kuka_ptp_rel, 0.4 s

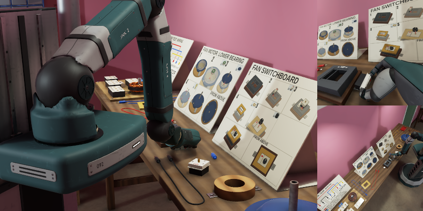R joints -88 56 120 -56 63, 45 566 15, -52 57 -64, 74 67 0, 26, tips 15 17 124, 15 72 125, 6 44 72. Torso joints 628. Base. Camera 642 -676 509, -47 85 -25, 88 48 -3

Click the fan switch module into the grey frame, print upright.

PTP_REL {A1 0.19, A2 -5.85, A3 2.81, A4 3.44, A5 -5.25}
GRIP(10.8)
SET_thumb({thumb_x -0.8, thumb_y -5.9, thumb_z 1.0})
SET_index({index_x 0.0, index_y 5.5, index_z 1.5})
SET_middle({middle_x 0.1, middle_y 0.1, middle_z -4.2})
